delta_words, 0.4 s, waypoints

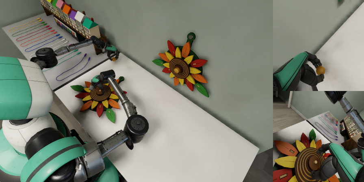R -245 781 616, -1 100 1, -75 -1 66, 62, tips 15 8 124, 24 85 125, 6 85 126, -10 41 63, -22 40 56. L -187 817 961, 1 100 0, -86 1 -50, 26, tips 15 -26 124, 24 -67 125, 6 -67 125, -10 -40 60, -21 -40 54. Base. Camera 855, 0 79 61, 100 0 0

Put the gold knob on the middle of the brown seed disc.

R right 9 up 33 near 9 open 1t500500500i500500500m500501500r500500503l501500502 L left 8 up 45 near 49 cw 7 close 15t501489497i499507498m500506498r500499497l500499498 B500500500
